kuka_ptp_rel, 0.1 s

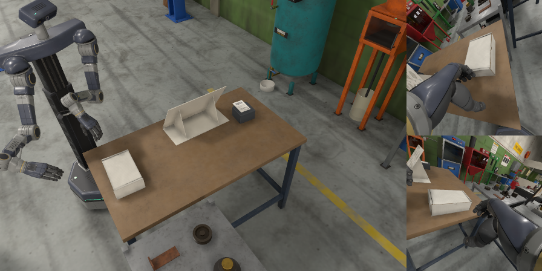R joints 48 41 -4 62 63 -95 -55, 527 -396 991, 12 46 -88, 86 40 33, 70, tips 15 5 124, 21 89 125, 4 89 125, -12 90 122, -27 90 109. L joints -50 32 -5 88 -29 -98 55, 433 -116 985, 1 -5 -100, -99 -17 0, 73, tips 15 -3 125, 21 -91 125, 4 -91 125, -13 -92 121, -27 -90 109. Torso joints 672. Base. Camera 1787 -608 2186, -49 52 -69, 75 66 -4

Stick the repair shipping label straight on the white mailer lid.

R: PTP_REL {A1 0.04, A2 0.07, A3 0.02, A4 -0.17, A5 0.02, A6 -0.01, A7 -0.10}
R: GRIP(70.0)
L: PTP_REL {A1 -0.05, A2 0.08, A3 -0.02, A4 -0.14, A5 -0.02, A6 0.00, A7 0.06}
L: GRIP(73.7)
SET_base({forward 3.2, left 18.1, turn_left -0.14})
